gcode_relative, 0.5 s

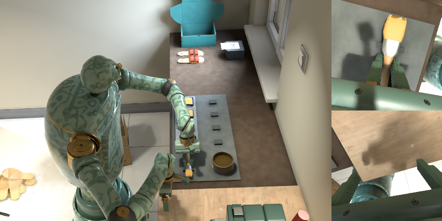R 394 -220 868, -1 -1 -100, 0 -100 1, 110. L 466 12 806, 3 -29 -96, -100 -9 -1, 17. Base. Camera 565 -1159 2171, -12 75 -66, 99 10 -7

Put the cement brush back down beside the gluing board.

T2 G91 G1 X0.0 Y0.0 Z0.0 A-0.1 B0.2 C0.0 S40.2
